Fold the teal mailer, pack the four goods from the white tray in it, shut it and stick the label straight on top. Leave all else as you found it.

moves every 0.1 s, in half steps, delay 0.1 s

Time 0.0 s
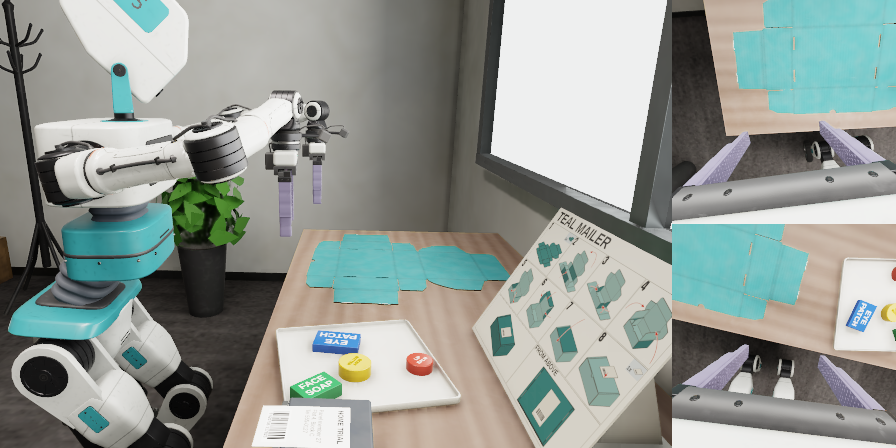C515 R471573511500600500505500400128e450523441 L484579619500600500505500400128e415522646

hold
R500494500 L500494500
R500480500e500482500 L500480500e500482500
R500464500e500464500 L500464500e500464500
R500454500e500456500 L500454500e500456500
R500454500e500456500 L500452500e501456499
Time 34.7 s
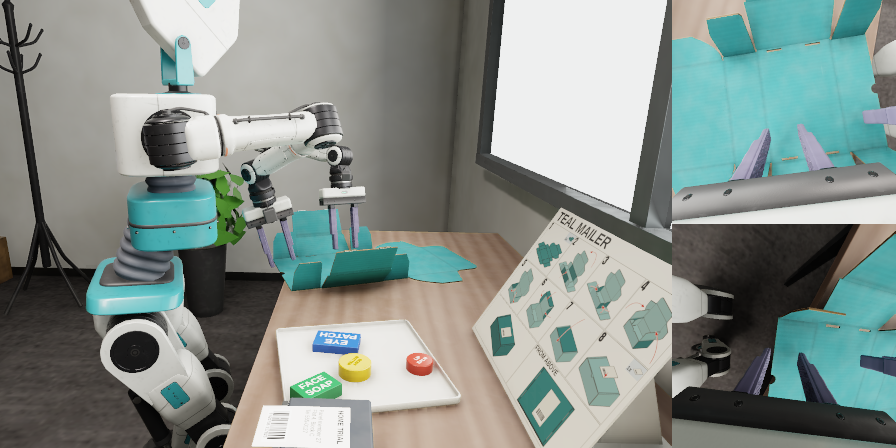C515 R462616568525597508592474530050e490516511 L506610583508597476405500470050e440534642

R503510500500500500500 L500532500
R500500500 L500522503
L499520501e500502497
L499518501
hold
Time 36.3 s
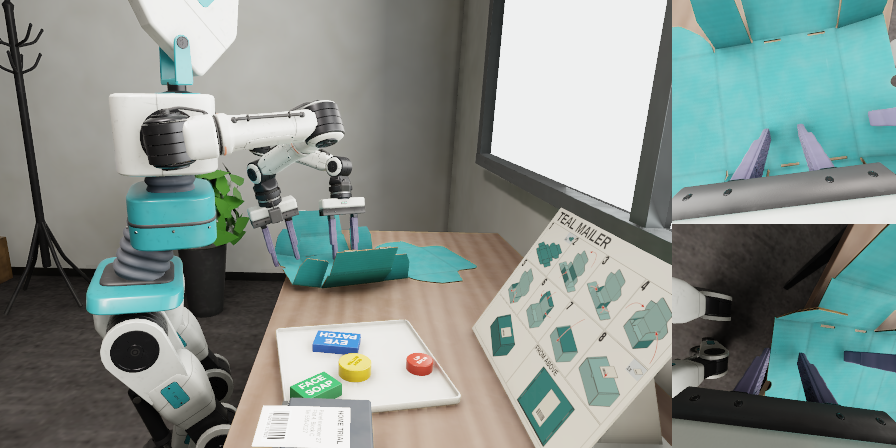C515 R465612569521597511592476530051e491514507 L506616583508597475405500469050e440537641

R540464515521496525500
R543474518524496527500
R546482521528498526500
R548490522531500523500
R543500521529500519500
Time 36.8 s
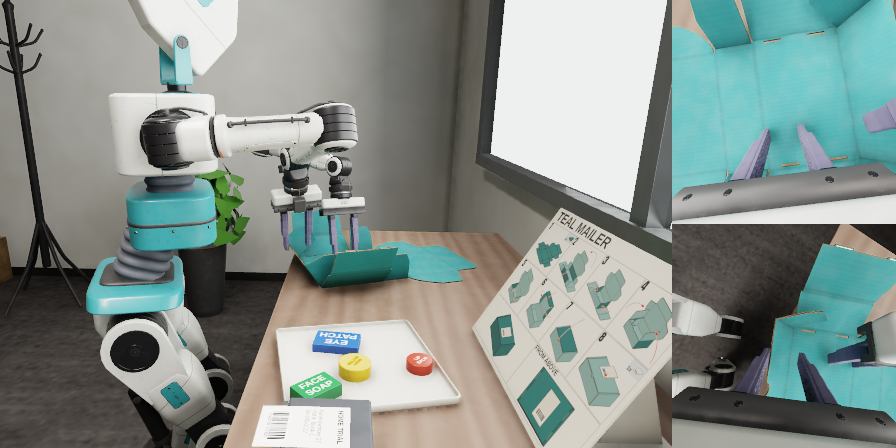C515 R474602573494594533595495531050e499519479 L506616583508597476405500469050e440537641

R537512515523500513500
R531522507519500509470
R524534498
R515542489503502500500
R504530490
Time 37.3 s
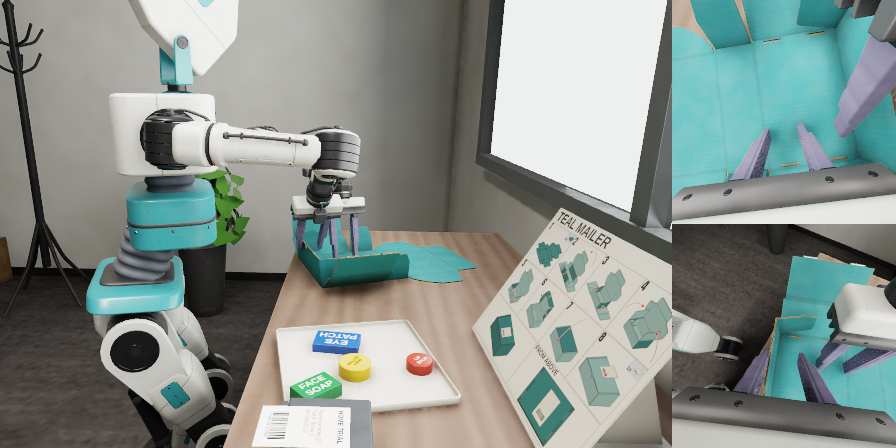C515 R480605575484587547595501531050e498527471 L506616583508597476405500469050e440537641

R497516492501500499462e500498494
R503514494e500498497
R508514497
R500514494
R495516493
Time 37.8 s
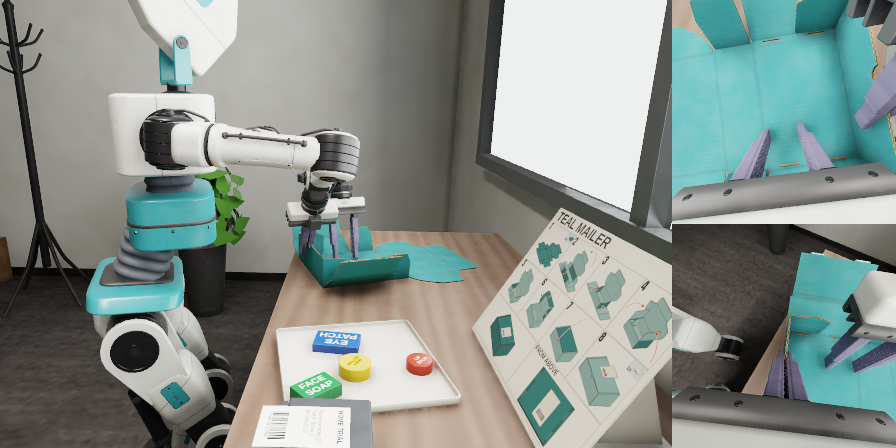C515 R477608573484586548595500531002e498528469 L506616583508597475405500469050e440537641

hold
hold
R500516494
R501516496
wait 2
R501516499 L499476499500500500540
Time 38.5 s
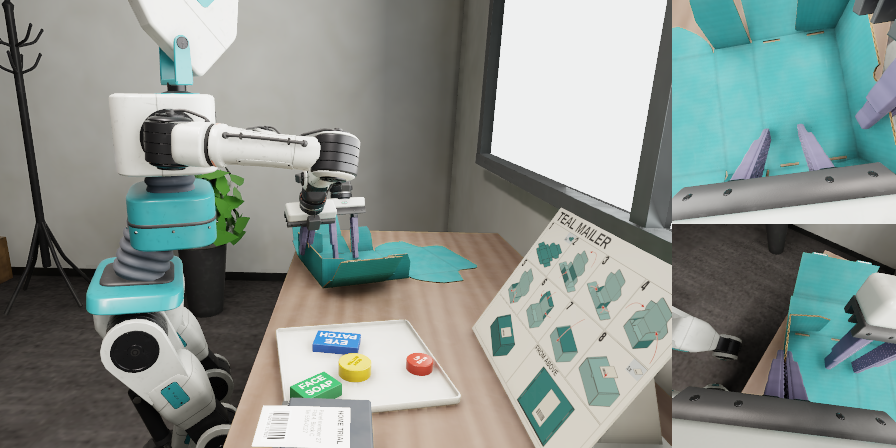C515 R476608573486586549595498531002e498528469 L506616583508597475405500469050e440537641

R500516500 L500434497500500500540
L504404498500500500540
L504406504501500501540e504450504
L514428521506500503534
L523454540512500505500
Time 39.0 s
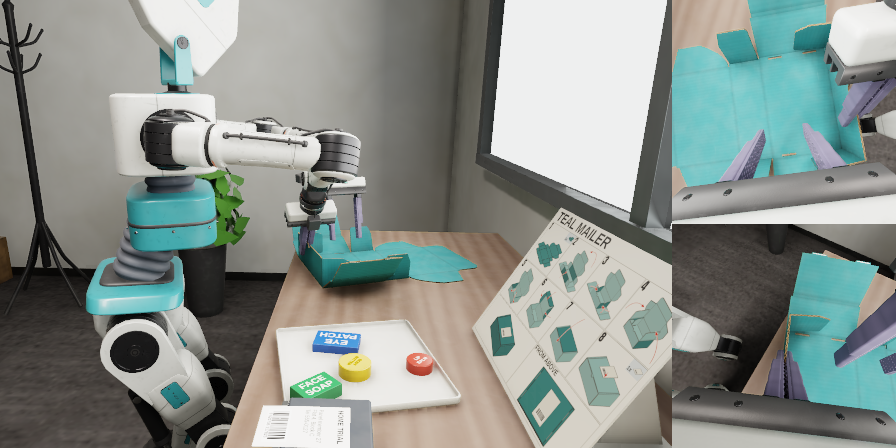C515 R476608573485586549595498531002e498528469 L507599583508597476405500469080e440529643

L532482560519500506500
L543502575523500508500
L546510580526500507500
L541508576524500506500
L526506549516500504500
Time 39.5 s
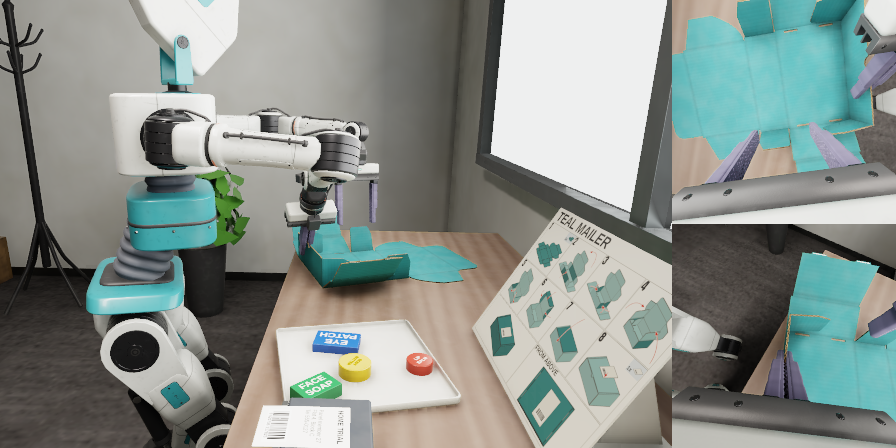C515 R476608573485586549595498531002e498527469 L515593600502600493405500469092e446523636

hold
R499516501
hold
hold
hold
